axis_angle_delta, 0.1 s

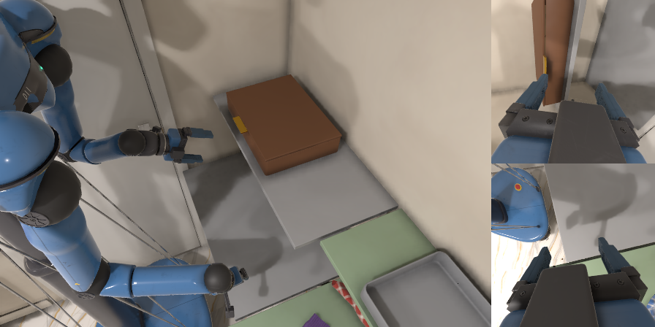R 355 -236 121, 17 27 -95, 98 0 18, 94. L 407 93 422, 89 1 -46, -46 1 -89, 94. Base. Camera 303 -669 1196, 20 63 -75, 93 -36 -5

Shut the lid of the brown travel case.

done
